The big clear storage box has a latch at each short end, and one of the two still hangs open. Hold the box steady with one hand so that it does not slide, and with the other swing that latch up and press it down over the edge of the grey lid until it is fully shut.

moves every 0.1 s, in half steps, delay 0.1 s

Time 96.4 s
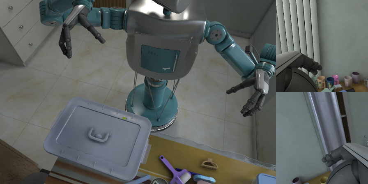C556 R462617371548553430419495442096t515488623i521606624m504606625e408639445 L593654344433567470493535593096t515512623i521394624m504394625e651695404

hold
R494506503497496503500t500506501i500494501m500494500 L494506497501502501500t500494501i500506501m500506500
R483518506496490507500t500511501i500489501m500488500 L483516491504504504500t500489501i500511501m500512500
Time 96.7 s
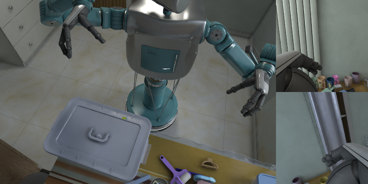C556 R461617371548553430420494441096t515489623i521604625m504605625e408640445 L593654344432567471494535594096t515511623i521396625m504395625e651695404

R462538510489482514500t500511501i500488501m500488500 L465532484508506508500t500489501i500512501m500512500
R442558516480476523500t500512500i500488500m500488500 L448548476513510513500t500488500i500512500m500512500
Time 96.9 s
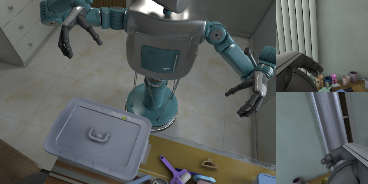C556 R458621372550553431424489436083t515498624i521595626m504596625e405645452 L590657342430566474495532595082t515502624i521405626m504404625e649697404

R429572520472476528500t500512500i500489500m500488500 L436560470514512517500t500488500i500511500m500512500
R428574518466478531500t500512500i500489500m500488500 L434564467516512518500t500488500i500511500m500512500
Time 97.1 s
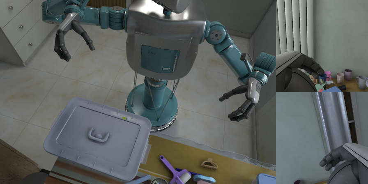C556 R451628374551551430431475432069t515505624i521588626m504589625e403652469 L583663339425563481497527596069t515495624i521412626m504411625e645701403

R431574515463482531500t500506500i500497500m500498500 L434566467516512518500t500488500i500511500m500512500
R431576515462484530500t501520498i500488499m500494499e535520632 L434566467514512517500t500489500i500511500m500512500
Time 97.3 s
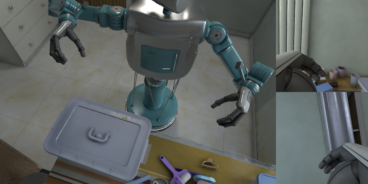C556 R443636375550548427440459432058t515511624i521583626m504583625e405655486 L576670336420559488500521598054t515488624i521419626m504419625e640706402

R432576514462486530500t500503500i500497500m500497500e532520592 L434564470513512516500t500490500i500505500m500505500
R436572510463486528500t501512499i500491499m500493499e521534552 L436560470511512514500t500498500i500506500m500505500
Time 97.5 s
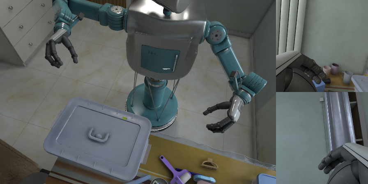C556 R436644376548542423448443436044t516520624i521577625m504581625e409657497 L569677333416555494504516599042t515482624i521425626m504425625e635710402

R442576507467484527500t499493500i500503500m500499500 L439560470510510513500t500498500m500503500
R443586503466480528500e501552501 L435562469511510511500m500502500
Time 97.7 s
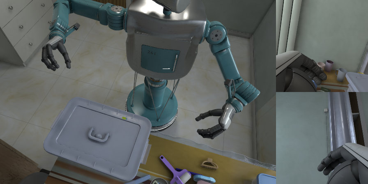C556 R429651377548538421458431441042t516521624i521576625m504579625e410663500 L562683330414551500507513599039t515481625i521427626m504427625e630713402

R443596500466476531500 L432564469513510513500t501485497i500509498m500505499
R441600497466474534500 L431566467510508513500t500498500i500500499m500501500
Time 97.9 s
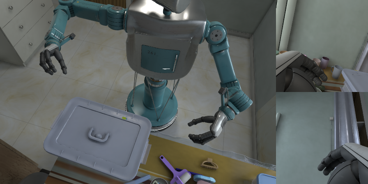C556 R423661377551533420471420448050t515514624i521579625m504580625e410666498 L555689327412547506511508599034t515478624i521430625m504428625e625716400

R448602496470470535500 L432564469508508511500i500498500
R455604491476468535500e465472400 L431564470508508511500t499505501
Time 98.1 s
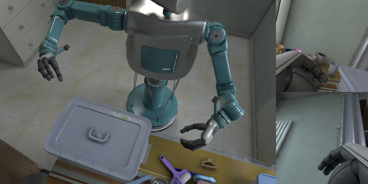C556 R418671377555531422487411455051t515513624i521580625m504580625e407665491 L548696324410542510514506599031t515476624i521430625m504429625e619718400

R463602486482464535500 L431566467508506508500
R475598483487460535500 L431566467507506507500
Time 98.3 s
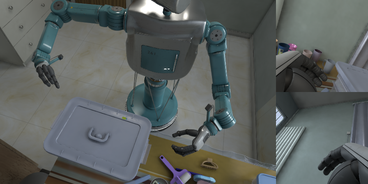C556 R414682376560533427504408461051t515513624i521580625m504580625e404662479 L540703321409539514516503599034t515478624i521428625m504429625e613718399

R484590482493460535500 L434562470506504506500
R494576480500462531500 L441556474504502504500
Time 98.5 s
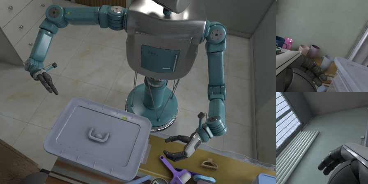C556 R412692374565539435521408466052t515513624i521580625m504580625e403663465 L533709318408536517518501598034t515478624i521428625m504428625e607718397

R501560482503468525500 L452546480503502503500
R504540487504478518500 L467530487
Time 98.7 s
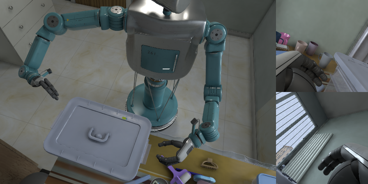C556 R412699373569546443534411469052t515513624i521580625m504580625e404665454 L527714316408535518519500598034t515478624i521428625m504428625e603718396

R503522492503488511500 L482516493501500501500
L493506499
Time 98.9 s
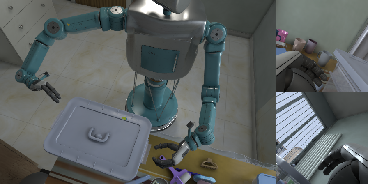C556 R412702372569550447539413470052t515513624i521580625m504580625e405666449 L525716315408534518520500598034t515478624i521428625m504428625e601718395

R500502500 L499502499
hold
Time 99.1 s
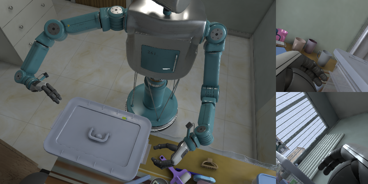C556 R412702372569550448540413470052t515513624i521580625m504580625e405666449 L525717315408534518519500598034t515478624i521428625m504428625e601718395

hold
R508504494 Lt500498500i500501500m500502500
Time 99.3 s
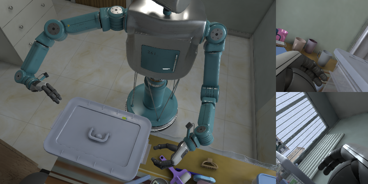C556 R412703372569550448540413470052t515513624i521580625m504580625e405666449 L525717315408534518519500598034t515478624i521428625m504428625e600718395

R520510489t500503500i500497500m500498500 L499504499t500494500i500505500m500505500
R533514482t500506500i500495500m500496500 L496508499m500505500e506498497
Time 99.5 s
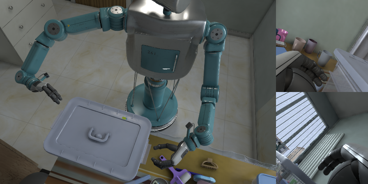C556 R414703371569550448540413470051t515514624i521579625m504580625e405666449 L525717315408534518519500598031t515476624i521430625m504430625e600718395

R538514479m500496500 L492510500t500495500i500505500m500505500e508496497
R542510480t500505500i500495500m500496500 L490510501t500496500i500505500m500505500e508496497
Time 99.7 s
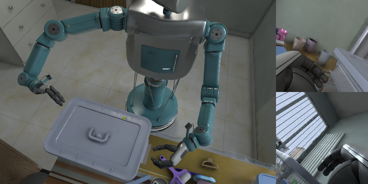C556 R418705369569550448540413470043t515518624i521576625m504577625e405666448 L524718315408534518519500598024t515472624i521433625m504434625e601718395

R540506483500498500500i500495500m500496500 L487510501t500496500i500505500m500505500e504498499
R530502487t500503500i500495500m500496500 L486510503t500496500i500505500m500505500e497500500
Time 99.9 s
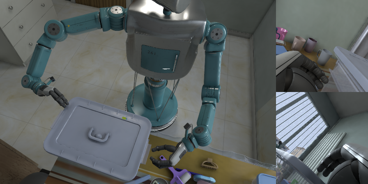C556 R423706367569550448540413470039t515520624i521573625m504574625e405666448 L523719315408534518519500598018t515470624i521436625m504437625e602717395

R517502492t500503500i500495500m500496500 L484510504t500496500i500505500m500505500e494502503
R508500497t500503500i500496500m500496500 L484508504t500496500i500505500m500505500
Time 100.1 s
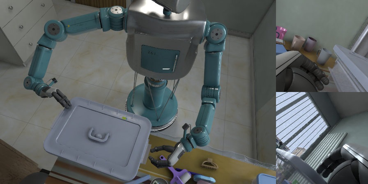C556 R425706366570550448540413470035t515521624i521570625m504572625e405666448 L521720315408534518519500598013t515468624i521439625m504440625e601717395

Rt500503500i500495500m500496500 L486508506t500496500i500505500m500505500
Rt500503500i500495500m500496500 L486506506t500496500m500503500
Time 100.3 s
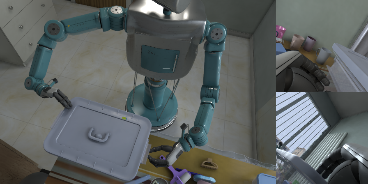C556 R425706366570550448540413470030t515523624i521567625m504569625e405666448 L520721316408534518519500598008t515465624i521442625m504443626e600718395

Rt500503500i500495500m500496500 L486506506t501491497i500506498m500503498e500500500
Rt500503501i500501500m500496501 L484506504t500499500i500501500m500501500e506498497
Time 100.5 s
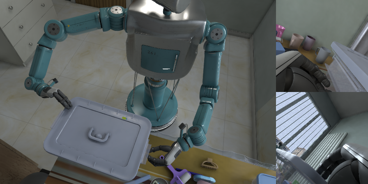C556 R425706366570550448540413470027t515525624i521565626m504567625e405666448 L518721316408534518519500598002t516462624i521445625m504445625e600718395

Rt500503501i500501500m500496501 L486506503500498500500t500493498i500505498m500503499e506496497
Rt500504500m500495500 L489506503t501485494i499510496m500506498
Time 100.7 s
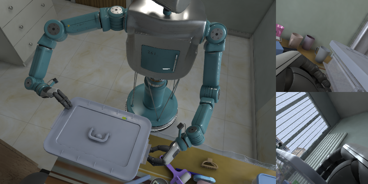C556 R425706366570550448540413470025t515526625i521566626m504565626e405666448 L516722317408534518519500598000t516460623i521446625m504446625e601718395

Rt500506500m500500499 L490502504t499502501i500498501m500499501
Rt500506500m500501499 L492504503m500497501
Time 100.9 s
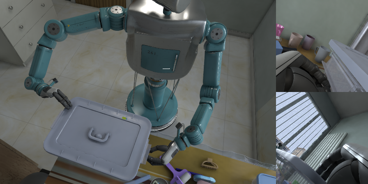C556 R425706366570550448540413471022t515529625i521566626m504565626e405666448 L516722317408534518519500598000t515457622i521447624m504448624e600717395

Rt500505500 Lt500505502
Rt500505500 Li500499500
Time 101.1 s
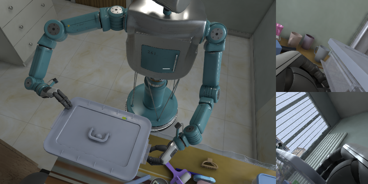C556 R425706366570550448540413470019t515532625i521567626m504566625e405666448 L515723317408534518519500598002t515461624i521444626m504445625e600718395

Rt500508497i500494498m500497499
Rt502523491i499483495m500491497
Rt505536481i499474489m500486494
Rt505539479i499473489m501485494
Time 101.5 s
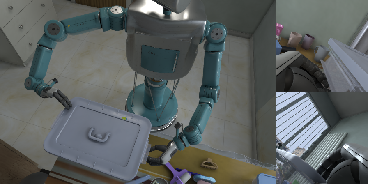C556 R425706366570549448540413471015t515534624i521563625m504565625e405666448 L515723317408534518519500598002t515462624i521444625m504445625e600718395

Rm501485494 L500498500
L503492500
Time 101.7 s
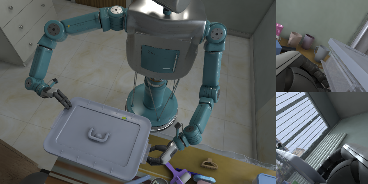C556 R425706366570549448539413471014t515535624i517562624m504565625e405666448 L515723317408534518519500598002t515462624i521444625m504445625e600718395

Ri503476490 L504488499
Rt506539478 L508484497
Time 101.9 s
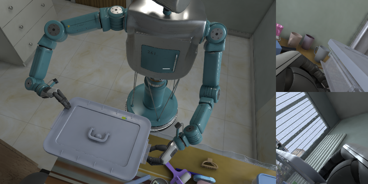C556 R425706366570548448539412472014t514534624i517562624m505565625e405666447 L515721317408534517519500598002t515462624i521444625m504445625e600717395

L510484496
L513482496
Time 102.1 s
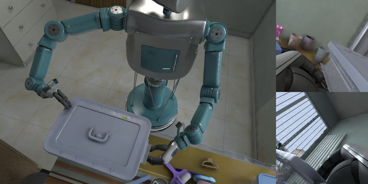C556 R425706366570548448539412472014t516534624i521562624m505564624e405666447 L516720317408534517518500598002t515462624i521444625m504445625e601717394

L513480496
L513478496
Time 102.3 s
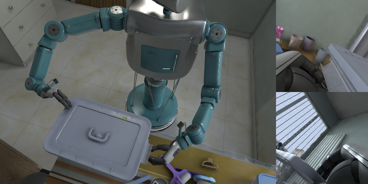C556 R425706366570548448538412471014t516534624i521562624m505564624e405666447 L518718316408534517518500598002t515462624i521444625m504445625e602716394

L511476497
L511472497
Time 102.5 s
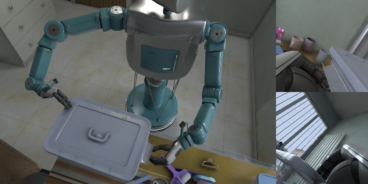C556 R425706366570548448538412471014t516534624i521562624m505564624e405666448 L519716316408534517518500598002t515462624i521444625m504445625e603716393

L510474496
L508474497
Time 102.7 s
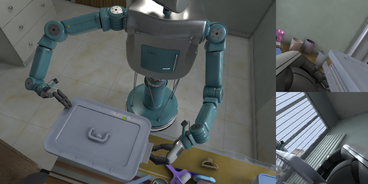C556 R425706366570548448538412471014t516534624i521562624m505564624e405666447 L520713315408534518519500598002t515462624i521444625m504445625e604715392

L503472500
L497472500
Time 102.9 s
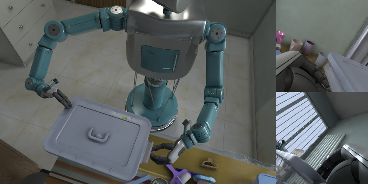C556 R425706366571548448538412471014t516534624i521562624m505564624e405666447 L521710315408534517518500598002t515462624i521444625m504445625e605714392

L490476501
L486482506
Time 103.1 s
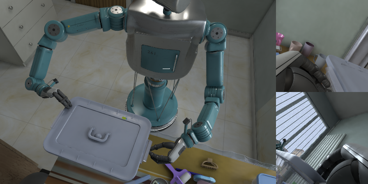C556 R425706366571548448538412471014t516534624i521562624m505564624e405666447 L520707315408534517518500598002t515462624i521444625m504445625e604714391

R503500497 L484488507
R507500496 L484492510
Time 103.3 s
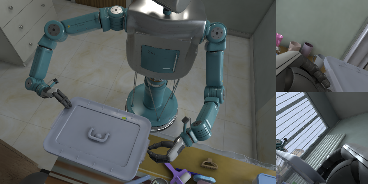C556 R425706366570548447538412471014t516534624i521562624m505564624e405666448 L519706316408535517518500598002t515462624i521444625m504445625e604714391

R513500493 L482494513
R517500492 L480496514i501501500
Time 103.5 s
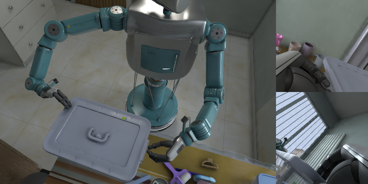C556 R425706366570548447538412471014t516533624i521561624m505563624e405666448 L519706316408535516517500598002t514461624i520443625m504445625e604714391

R520502489i499478491m499488495 L479496516
R521502487t505541478i499478490 L476496518t501502501i501503500
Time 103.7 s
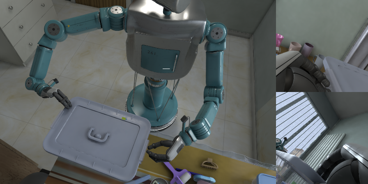C556 R425705366570548447538412471014t516532624i522560624m505562623e405666448 L518706316408535516517500599001t514459624i521442626m504445625e603714391

R520502489 L477498517t502504501
R520504492 Li501505499
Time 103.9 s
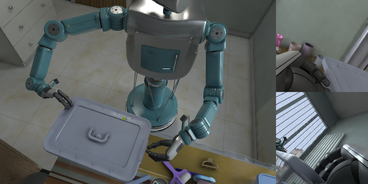C556 R426705365570547447537412471014t519530625i529559623m504560622e405666448 L518706317408535515516500599001t514459623i521442627m504445625e603714391

Ri491481491 Lt503506501
Lt503506502i501506498
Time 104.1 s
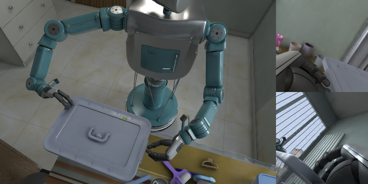C556 R426705365570547447537412471014t518530624i529559623m504560622e405666448 L518706317408535515516500599001t514459623i521442626m504445625e604714391

Lt503506502
Lt503506502i500506498
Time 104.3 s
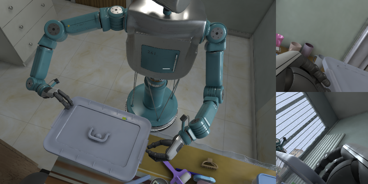C556 R426705366571547447537412471014t516531624i526559623m504561623e405666448 L518706317408535515516500599001t514460624i522443626m504445625e604714391

R516506490t504538482i494481492m501492497 L479498513t503507502
R507506496t502517495i497493498m500497499 L487500501i500506498
R496504501t501500500i501500500m499500500 L500500489t504509502i500504498m500498500
